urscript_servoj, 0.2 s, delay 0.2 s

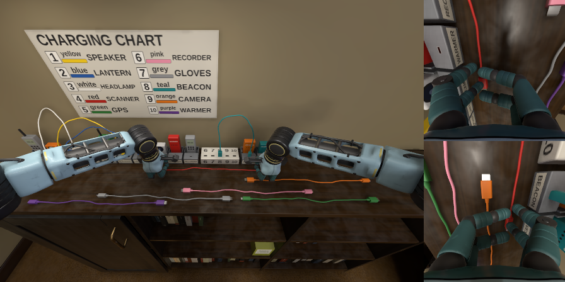R joints 83 45 -101 94 75 -68 54, 530 -199 24, 18 0 -98, 98 0 18, 5, tips 19 16 115, 19 37 131, -19 30 131, -19 16 106. L joints 77 45 -93 92 72 -71 50, 539 205 26, 18 0 -98, -98 1 -18, 4, tips 19 -16 115, 19 -36 131, -19 -28 130, -19 -16 106. Torso joints 870. Base. Head 0 43. Camera 137 0 576, 73 0 -68, 0 -100 0
servoj([1.4512, 0.7793, -1.7679, 1.6465, 1.3124, -1.1852, 0.9374]) # right
rq_move(244) # right
set_thumb([0.019, 0.016, 0.115]) # right
set_index([0.019, 0.037, 0.131]) # right
set_middle([-0.019, 0.030, 0.131]) # right
set_ring([-0.019, 0.016, 0.106]) # right
servoj([1.3524, 0.7783, -1.6302, 1.6048, 1.2598, -1.2477, 0.8807]) # left
rq_move(245) # left
set_thumb([0.019, -0.016, 0.115]) # left
set_index([0.019, -0.036, 0.131]) # left
set_middle([-0.019, -0.028, 0.130]) # left
set_ring([-0.019, -0.016, 0.106]) # left
set_torso([0.870])
set_base([0.000, 0.000, 0.0000])
set_head([0.0014, 0.7499])

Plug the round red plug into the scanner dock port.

servoj([1.4543, 0.6874, -1.7399, 1.4719, 1.4334, -1.2701, 0.8451]) # right
rq_move(212) # right
set_thumb([0.019, -0.017, 0.131]) # right
set_index([0.019, 0.018, 0.131]) # right
set_middle([-0.019, 0.018, 0.131]) # right
set_ring([-0.019, -0.016, 0.130]) # right
servoj([1.3636, 0.6892, -1.6031, 1.4293, 1.3722, -1.3258, 0.7960]) # left
rq_move(204) # left
set_thumb([0.019, 0.019, 0.131]) # left
set_index([0.019, -0.019, 0.131]) # left
set_middle([-0.019, -0.020, 0.131]) # left
set_ring([-0.019, 0.018, 0.130]) # left
set_head([0.0025, 0.7504])
